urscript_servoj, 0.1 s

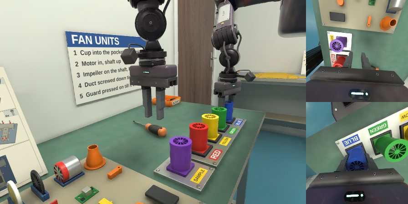R joints 94 20 -132 123 -52 -18 -155, 284 -94 50, 0 0 -100, 34 94 0, 51. L joints 107 66 -126 123 -69 -5 53, 371 281 136, 0 0 -100, 100 0 0, 26. Torso joints 795. Base. Camera 115 636 281, 57 -78 -25, -81 -58 -4
servoj([1.6415, 0.3513, -2.3050, 2.1506, -0.9159, -0.3134, -2.6994]) # right
rq_move(138) # right
servoj([1.8686, 1.1484, -2.2022, 2.1404, -1.2007, -0.0891, 0.9332]) # left
rq_move(195) # left
set_torso([0.795])
set_base([0.000, 0.000, 0.0000])

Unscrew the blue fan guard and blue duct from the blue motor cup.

servoj([1.6613, 0.3321, -2.3259, 2.1513, -0.8931, -0.3022, -2.8771]) # right
rq_move(114) # right
set_base([0.000, 0.000, -0.0004])
